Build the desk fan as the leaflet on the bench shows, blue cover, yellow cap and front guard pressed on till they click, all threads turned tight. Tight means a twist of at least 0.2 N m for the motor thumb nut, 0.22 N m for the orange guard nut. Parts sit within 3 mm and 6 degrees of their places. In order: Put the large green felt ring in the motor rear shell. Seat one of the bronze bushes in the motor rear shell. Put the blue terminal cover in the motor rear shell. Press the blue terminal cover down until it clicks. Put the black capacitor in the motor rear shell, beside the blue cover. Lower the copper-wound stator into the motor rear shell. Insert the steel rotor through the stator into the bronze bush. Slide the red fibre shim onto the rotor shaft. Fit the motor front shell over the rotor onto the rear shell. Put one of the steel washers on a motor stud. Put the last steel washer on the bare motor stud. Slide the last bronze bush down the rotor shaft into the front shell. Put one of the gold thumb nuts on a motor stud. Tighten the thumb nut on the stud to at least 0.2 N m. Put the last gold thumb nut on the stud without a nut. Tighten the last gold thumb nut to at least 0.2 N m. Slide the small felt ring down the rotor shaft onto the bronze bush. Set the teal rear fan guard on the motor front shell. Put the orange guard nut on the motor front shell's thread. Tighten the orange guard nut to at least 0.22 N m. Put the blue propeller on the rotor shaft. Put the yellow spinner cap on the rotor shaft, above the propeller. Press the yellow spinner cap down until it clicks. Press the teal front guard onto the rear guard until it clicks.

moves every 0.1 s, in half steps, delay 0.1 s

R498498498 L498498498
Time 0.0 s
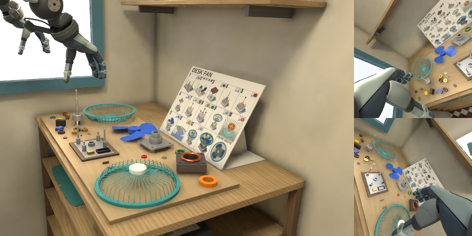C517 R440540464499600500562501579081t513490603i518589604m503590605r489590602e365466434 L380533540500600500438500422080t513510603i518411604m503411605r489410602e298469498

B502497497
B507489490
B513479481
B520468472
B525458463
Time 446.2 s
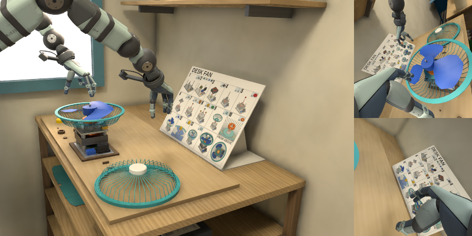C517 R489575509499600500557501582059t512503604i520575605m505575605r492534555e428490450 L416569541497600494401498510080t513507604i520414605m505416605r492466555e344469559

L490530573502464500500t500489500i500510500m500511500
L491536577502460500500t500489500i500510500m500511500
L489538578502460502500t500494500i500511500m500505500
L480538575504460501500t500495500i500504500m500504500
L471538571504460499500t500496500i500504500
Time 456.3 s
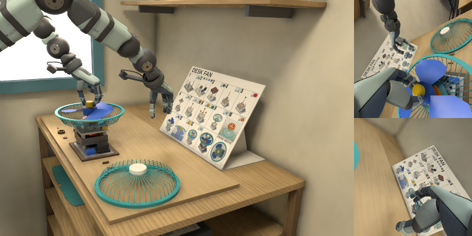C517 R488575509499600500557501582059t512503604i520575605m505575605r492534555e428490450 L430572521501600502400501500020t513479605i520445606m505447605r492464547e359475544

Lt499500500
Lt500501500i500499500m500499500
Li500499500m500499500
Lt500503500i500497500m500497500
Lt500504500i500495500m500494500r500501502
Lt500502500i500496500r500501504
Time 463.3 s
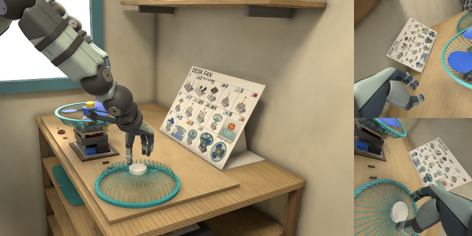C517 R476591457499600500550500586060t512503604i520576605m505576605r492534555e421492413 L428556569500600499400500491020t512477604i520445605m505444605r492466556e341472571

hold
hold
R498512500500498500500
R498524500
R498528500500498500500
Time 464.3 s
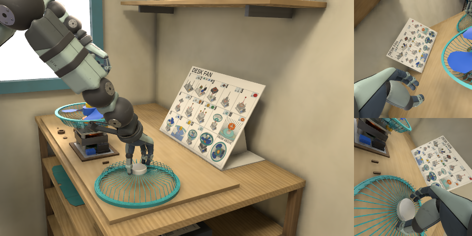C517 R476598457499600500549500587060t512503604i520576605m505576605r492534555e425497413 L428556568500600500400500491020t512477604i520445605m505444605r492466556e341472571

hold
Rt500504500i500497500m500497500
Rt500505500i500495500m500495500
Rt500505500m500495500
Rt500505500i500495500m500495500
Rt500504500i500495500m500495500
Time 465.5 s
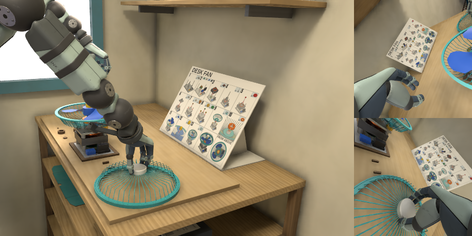C517 R476599457499600500549500587043t512511605i520567605m505567605r492534555e425497413 L428556568500600500400500491020t512477604i520445605m505444605r492466556e341472571

hold
R498496502t501518497i499490499m500490498r500500498
R496490503r500500498
R496482501r500500498
R496476501
R498470500r500500498
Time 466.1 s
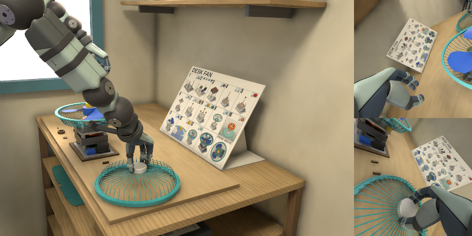C517 R476597457499600500549500587041t513512605i520566605m505566605r492534550e424496413 L428556568500600500400500491020t512477604i520445605m505444605r492466556e341472571

R498464500
R496468501
Rr500501499
hold
hold
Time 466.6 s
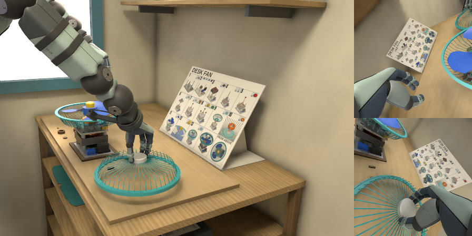C517 R476591458499600500549500587041t513512605i520566605m505566605r492534548e421492413 L428556569500600500400500491020t512477604i520445605m505444605r492466556e341472571

Rr500501499
R498484498
R498462498
R496434503
R494412509e464458501
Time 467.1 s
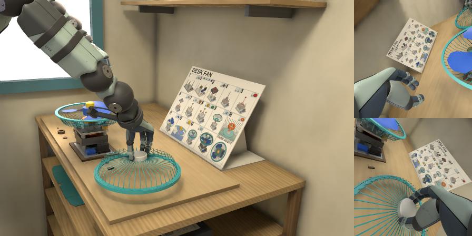C517 R476588457499600500549500587041t513512605i520566605m505566605r492536547e420490413 L428556568500600500400500491020t512477604i520445605m505444605r492466556e341472571

R491402524e461456508
R487408547e467458521
R484426571
R481448589
R479464600
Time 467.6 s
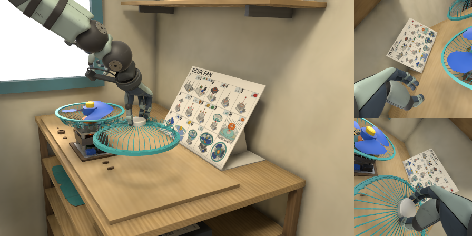C517 R474566466499600500549500587041t513512605i520566605m505566605r492536547e410479417 L428556568500600500400500491020t512477604i520445605m505444605r492466556e341472571

R476470603
R469470602
R460472598
R447472590502498500500
R432472579
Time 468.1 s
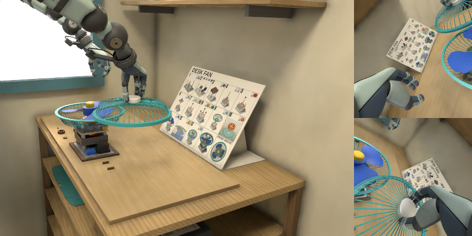C517 R467558493499600500549501587041t513512605i520566605m505566605r492536547e409473431 L428556569500600500400500491020t512477604i520445605m505444605r492466556e341472571

R420472569
R412472560
R409474555
R409476555
R413490552
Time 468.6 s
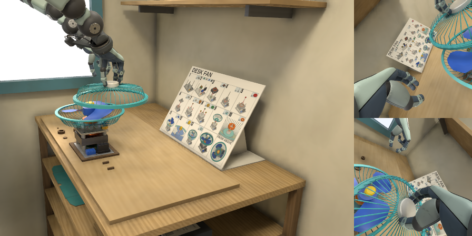C517 R447551511499600500549501587041t513512605i520566605m505566605r492536547e399465440 L428556569500600500400500491020t512477604i520445605m505444605r492466556e341472571

R420510547
R438532537
R467546519
R489552504
R498548498
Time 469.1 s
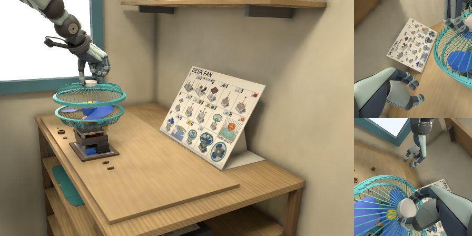C517 R429555521499600500549501587041t513512605i520566605m505566605r492536547e393463450 L428556569500600499400500491020t512477604i520445605m505444605r492466556e341472571

R499536496
hold
R498502498
hold
hold
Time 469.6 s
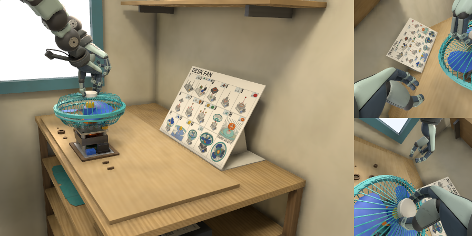C517 R429563521499600500549500587041t513512605i520566605m505566605r492536547e397465453 L428556569500600500400500491020t512477604i520445605m505444605r492466556e341472571

hold
R500498498
R499498496
hold
hold
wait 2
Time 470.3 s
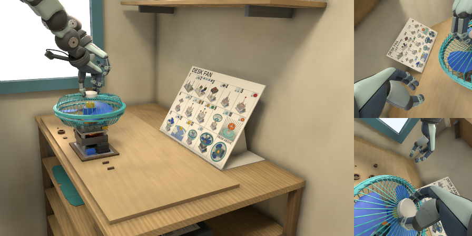C517 R429563521499600500549501587041t513512605i520566605m505566605r492536547e397465453 L428556569500600500400500491020t512477604i520445605m505444605r492466556e341472571

R498500498
R498504498
R498510498
R498510498
R498506498
hold
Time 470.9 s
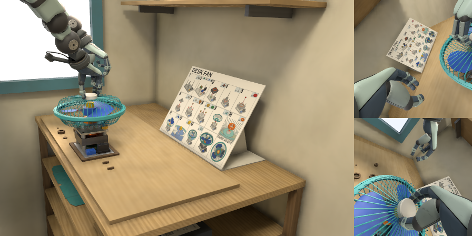C517 R429565521499600500549501587041t513512605i520566605m505566605r492536547e398465454 L428556569500600500400500491020t512477604i520445605m505444605r492466556e341472571

R498500498
hold
hold
hold
R500500500498500500500
R500504500
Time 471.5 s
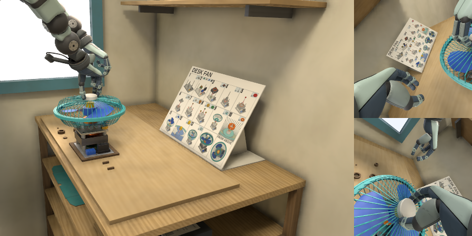C517 R429566521499600500549500587041t513512605i520566605m505566605r492536547e399466454 L428556569500600500400500491020t512477604i520445605m505444605r492466556e341472571

R498506498
R498508498
R498510498
R498514498
R498518498498500500500
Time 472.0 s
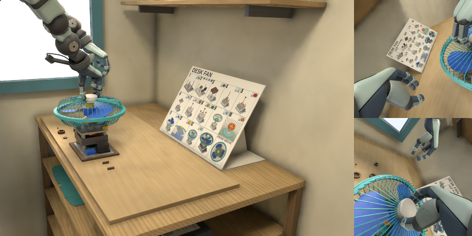C517 R430566521499600500549501587041t512512605i520566605m505566605r492536547e399466455 L428556569500600500400500491020t512477604i520445605m505444605r492466556e341472571

R497520496
R497524496
hold
hold
R499514494
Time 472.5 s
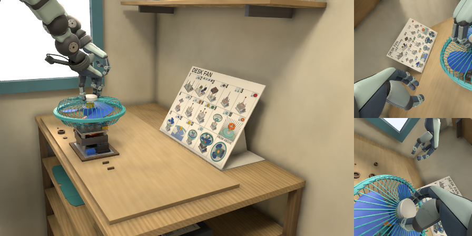C517 R430567521500600500549500587041t512511604i520565605m505565605r492536547e400466456 L427556569500600500400500491020t512477604i520445605m505444605r492466556e341473571

R499504494
R497498496
R497494496t501514498i499494499m500494499
R497494496t500505500i500498500m500498500
R497494496t500499500i500499500m500500499
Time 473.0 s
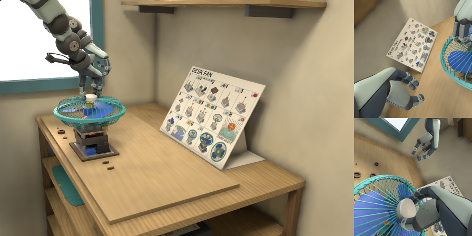C517 R430566521499600499549502587042t513511605i520566605m505566605r492536547e399466455 L428556569500600499400500491020t512477604i520445605m505444605r492466556e341473571

Ri499500500m500500499
Rt500499500i499500500m500500499
Rt500499500i500501500
Rt500497500i500502500m500502500
Rt500494500i500507500m500507501r500499502
Rt500496500m500507501r500499504
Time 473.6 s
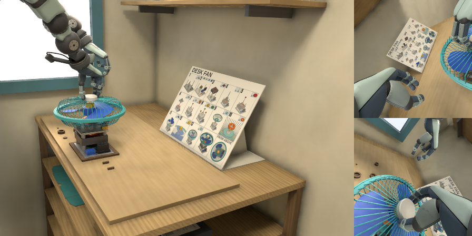C517 R429566521499600499549502587047t513509605i520568606m505568605r492536547e398466455 L428556569500600500400500491020t512477604i520445605m505444605r492466556e341472571

Ri500504500m500504500r500499504
Rr500499505
Rr500499504
Ri500499500r500499503
Rr500500502
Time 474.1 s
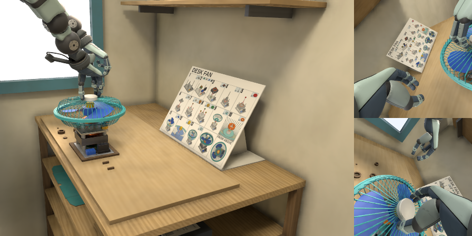C517 R429566521499600499549501587057t512505605i520574606m506574605r492534554e398466455 L428556569500600500400500491020t512477604i520445605m505444605r492466556e341472571

hold
R500496498
R502480500
R510466500t500498500i500503500m500502500
R539466500500504500500t500494500i500506500m500506500
R574476502t500491500i500509500m500509500
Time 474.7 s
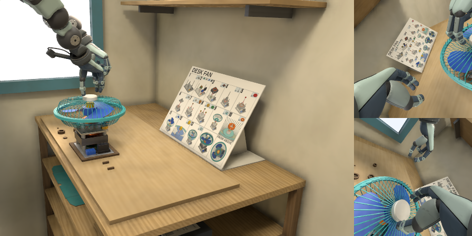C517 R431561521499600499549501587059t512504605i520575606m506575605r492534555e397465453 L428556569500600500400500491020t512477604i520445605m505444605r492466556e341472571

R597486505500504500500t500490500i500509500m500509500
R605492505502506500500
R607492503502506500500
R603490504500506498500
R601490504500506498500
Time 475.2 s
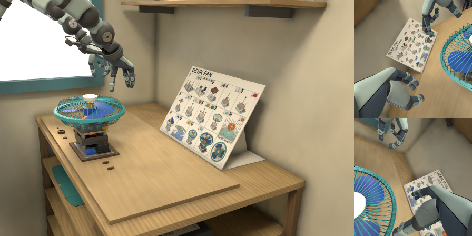C517 R458558523499600499553501585080t512493604i520585606m506585605r492534555e407470454 L428556569500600500400500491020t512477604i520445605m505444605r492466556e341472571

R597492505
R582494502502504500500
R560496502
R531496500
hold
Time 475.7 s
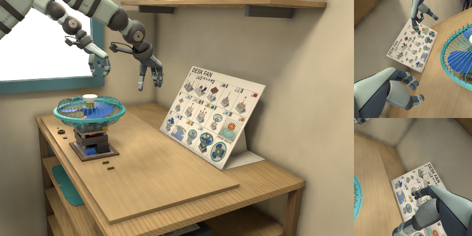C517 R480557524499600500556501583080t512493604i520585606m506585605r492534555e418479458 L428556569500600500400500491020t512477604i520445605m505444605r492466556e341472571

hold
hold
hold
hold
R498500500
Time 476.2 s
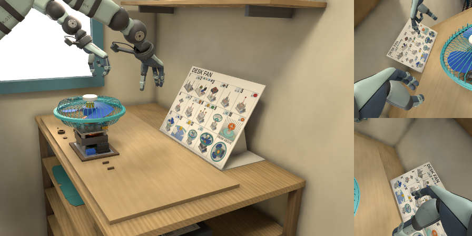C517 R480557524499600500556501583080t512493604i520585606m506585605r492534555e418480458 L428556569500600500400500491020t512477604i520445605m505444605r492466556e341472571

R496498501
R496498501
hold
hold
hold
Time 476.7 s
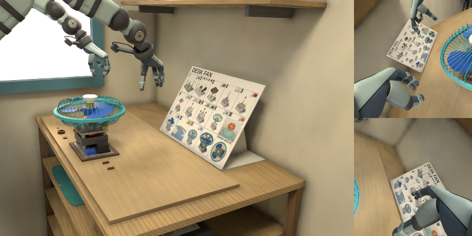C517 R480557524499600500556501583080t512493604i520585606m506585605r492534555e418480458 L428556569500600500400500491020t512477604i520445605m505444605r492466556e341472571

hold
hold
hold
hold
hold
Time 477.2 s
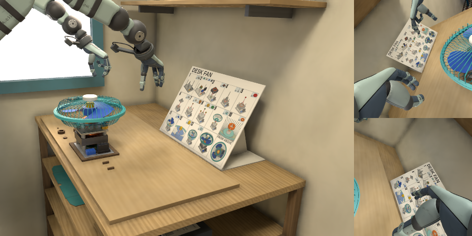C517 R480557524499600500556501583080t512493604i520585606m506585605r492534555e418480459 L428556569500600500400500491020t512477604i520445605m505444605r492466556e341472571

done
